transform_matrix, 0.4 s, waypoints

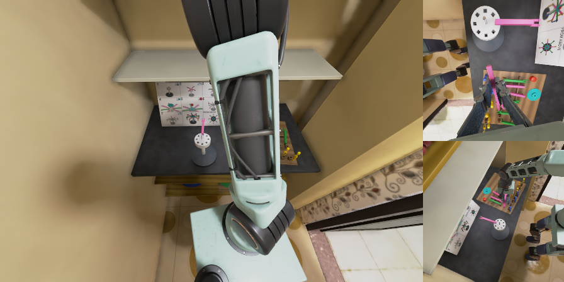R 436 -93 240, 1 -1 -100, 100 3 1, 11. Camera -7 119 753, 59 -13 -80, -22 -98 0
matrix: -0.027 1.000 0.008 0.436 1.000 0.027 -0.008 -0.093 -0.009 0.008 -1.000 0.240; gripper: 0.011

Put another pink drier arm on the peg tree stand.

matrix: 0.209 0.978 0.010 0.435 0.978 -0.209 -0.005 -0.009 -0.003 0.011 -1.000 0.240; gripper: 0.007
